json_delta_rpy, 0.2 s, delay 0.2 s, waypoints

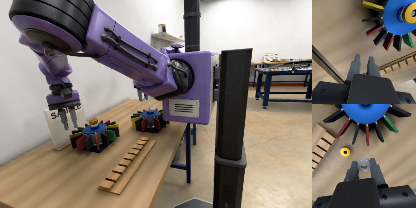R 392 -148 990, 1 0 -100, 56 83 0, 29. L 429 331 1017, 0 0 -100, -60 -80 0, 19. Base. Camera -92 664 1231, 42 -86 -29, -90 -42 -7

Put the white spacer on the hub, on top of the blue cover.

{"right": {"position": {"x": -82.5, "y": 83.0, "z": 10.0}, "rotation": {"roll": 0.3, "pitch": 0.6, "yaw": 8.0}, "grip": 0.00}, "left": {"position": {"x": -0.4, "y": 1.0, "z": 0.8}, "rotation": {"roll": -0.1, "pitch": 0.2, "yaw": 0.1}}}
